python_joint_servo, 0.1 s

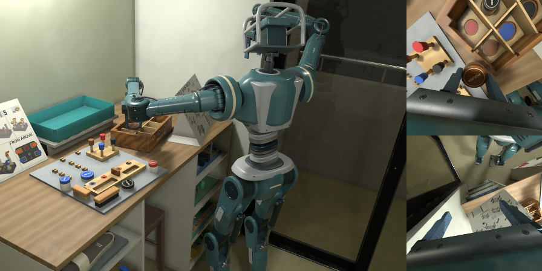R joints -21 142 61 103 -37 98 -145, 329 -172 472, 0 1 -100, -34 94 0, 110. L joints 65 72 -66 97 -98 92 5, 439 421 141, 0 1 -100, -32 -95 0, 52. Torso joints 490. Base. Camera -1042 1043 869, 74 -51 -43, -54 -84 7
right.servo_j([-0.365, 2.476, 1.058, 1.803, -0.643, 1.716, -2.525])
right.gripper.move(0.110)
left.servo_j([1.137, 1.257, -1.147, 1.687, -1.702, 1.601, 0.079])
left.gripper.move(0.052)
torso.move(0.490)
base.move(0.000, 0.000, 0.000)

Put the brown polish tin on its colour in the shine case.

left.servo_j([1.150, 1.138, -1.151, 1.663, -1.737, 1.620, 0.156])
left.gripper.move(0.042)
